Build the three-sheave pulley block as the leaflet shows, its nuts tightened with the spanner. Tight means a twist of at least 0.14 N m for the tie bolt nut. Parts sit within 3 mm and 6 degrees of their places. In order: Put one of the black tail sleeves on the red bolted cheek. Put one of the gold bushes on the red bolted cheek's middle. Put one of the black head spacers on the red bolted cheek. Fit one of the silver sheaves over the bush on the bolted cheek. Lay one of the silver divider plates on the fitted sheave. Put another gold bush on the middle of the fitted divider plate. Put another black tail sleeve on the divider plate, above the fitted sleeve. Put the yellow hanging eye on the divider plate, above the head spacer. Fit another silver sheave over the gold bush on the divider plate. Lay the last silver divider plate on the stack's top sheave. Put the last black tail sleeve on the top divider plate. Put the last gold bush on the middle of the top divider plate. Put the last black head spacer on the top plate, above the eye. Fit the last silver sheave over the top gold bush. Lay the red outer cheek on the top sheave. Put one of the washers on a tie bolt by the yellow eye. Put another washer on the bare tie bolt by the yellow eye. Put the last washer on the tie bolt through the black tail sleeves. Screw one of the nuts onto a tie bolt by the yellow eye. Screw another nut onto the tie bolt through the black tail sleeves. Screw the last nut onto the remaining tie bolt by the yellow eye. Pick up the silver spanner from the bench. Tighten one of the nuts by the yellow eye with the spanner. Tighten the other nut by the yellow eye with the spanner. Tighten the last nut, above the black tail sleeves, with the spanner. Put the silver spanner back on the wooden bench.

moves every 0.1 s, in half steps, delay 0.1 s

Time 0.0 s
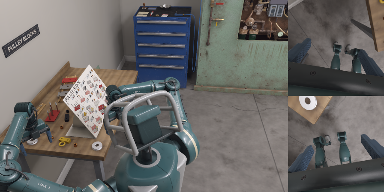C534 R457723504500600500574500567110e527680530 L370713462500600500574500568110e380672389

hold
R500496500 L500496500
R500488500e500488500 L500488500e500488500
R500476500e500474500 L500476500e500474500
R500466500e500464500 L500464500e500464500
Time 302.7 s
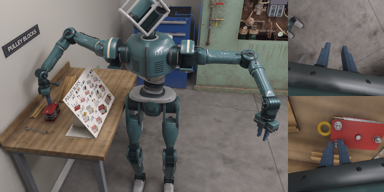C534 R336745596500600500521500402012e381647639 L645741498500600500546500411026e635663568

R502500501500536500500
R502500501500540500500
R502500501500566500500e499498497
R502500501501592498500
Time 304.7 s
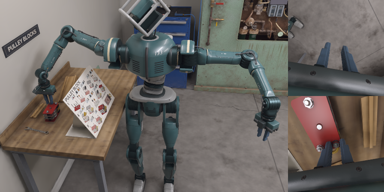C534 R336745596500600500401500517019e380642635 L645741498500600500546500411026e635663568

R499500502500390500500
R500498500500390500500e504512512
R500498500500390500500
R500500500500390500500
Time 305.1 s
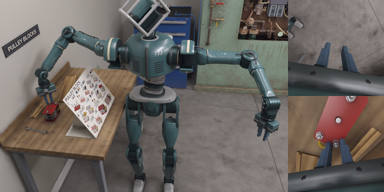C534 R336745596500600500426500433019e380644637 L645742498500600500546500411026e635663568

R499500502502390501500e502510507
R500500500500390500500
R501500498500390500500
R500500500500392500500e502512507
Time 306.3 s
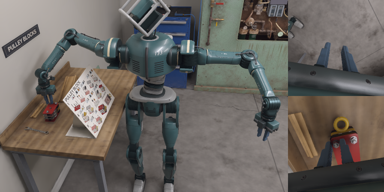C534 R336745597500600500600500501019e382650641 L645741498500600500546500411026e635663568

R500500500500392500500
R500500500500392500500
R500500500500390500500e502508505
R500500500500390500500
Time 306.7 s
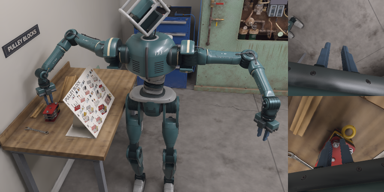C534 R336745596500600500569500572019e382651642 L645741498500600500546500411026e635663568

R500500500500390500500
R500500500502398501500e501504503
R500500500502436501500
R500500500500476500500
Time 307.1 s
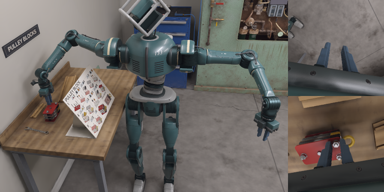C534 R336745596499600500501500600019e382652642 L645741498500600500546500411026e635663568

hold
hold
R500500500500500500490
hold
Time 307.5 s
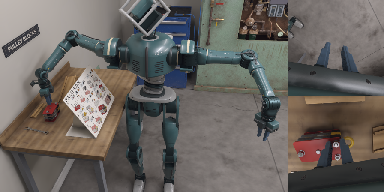C534 R336745596500600500496500600019e382653643 L645741498500600500546500411026e635663568

hold
hold
R500500500500508500500
R500500500500546500496
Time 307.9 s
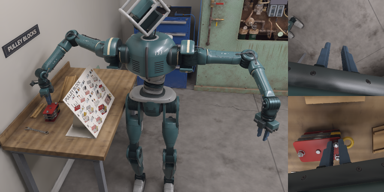C534 R336745596500600500497500600012e382653643 L645741498500600500546500411026e635663568

R500500500500586500500e499498497
R500500500500604500500
R500500500500608500500
R500500500500610500500e499494497
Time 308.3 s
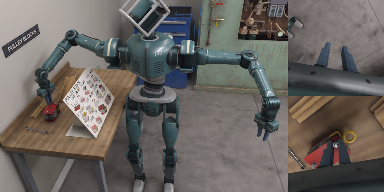C534 R336745596500600500546500589012e382652642 L645742498500600500546500411026e635663568

R500500500500610500500
R500500500500608500500
R500500500500610500500e499496497
R500500500500610500500
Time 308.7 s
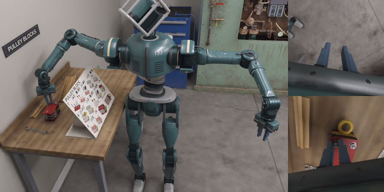C534 R336745596500600501598500519012e382650641 L645741498500600500546500411026e635663568

R500500500500610500500
R500500500500610500500e500490496
R500500500500610500500
R500500500500610500500e501492498
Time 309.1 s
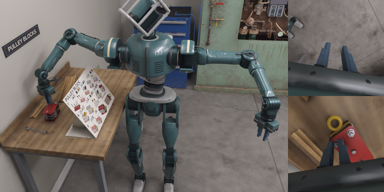C534 R336745596500600500581500442012e381649640 L645742498500600500546500411026e635663568

R500500500500608500500
R500500500500608500500e499496497
R500500500500610500500
R500500500500610500500
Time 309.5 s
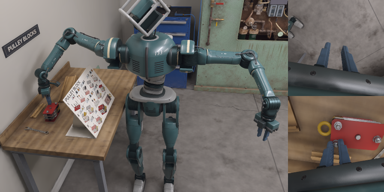C534 R336745596500600500514500401012e381647639 L645741498500600500546500411026e635663568

R502500501500608500500e498488493
R502500501502608501500
R500500500500610500500e498496495
R500500500500610500500
